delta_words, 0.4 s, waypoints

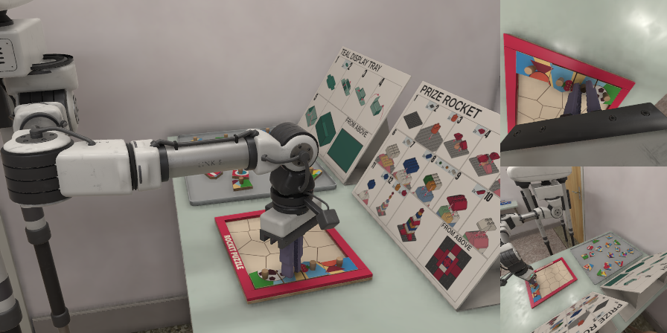R 60 494 680, 0 100 -1, -66 0 -75, 11. Base. Camera 526, -1 41 91, 100 2 0

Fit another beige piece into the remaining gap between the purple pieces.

R up 4 tipleft 1 open 13 B500500500
